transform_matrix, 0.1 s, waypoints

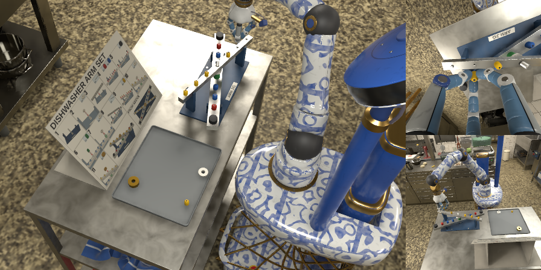R 384 -368 172, 0 1 -100, 78 63 1, 9, tips 0 -11 146, 12 7 146, -10 6 146. Base. Camera 82 837 1360, 18 -53 -83, -93 -37 3
matrix: -0.632 0.775 0.003 0.384 0.775 0.632 0.005 -0.368 0.002 0.006 -1.000 0.172; gripper: 0.009; thumb: 0.000 -0.011 0.146; index: 0.012 0.007 0.146; middle: -0.010 0.006 0.146
base: 0.000 0.000 0.000

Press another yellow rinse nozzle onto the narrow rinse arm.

matrix: -0.631 0.776 -0.002 0.383 0.776 0.631 -0.001 -0.367 0.001 -0.002 -1.000 0.157; gripper: 0.000; thumb: 0.000 0.004 0.138; index: -0.008 -0.005 0.133; middle: 0.008 -0.004 0.133
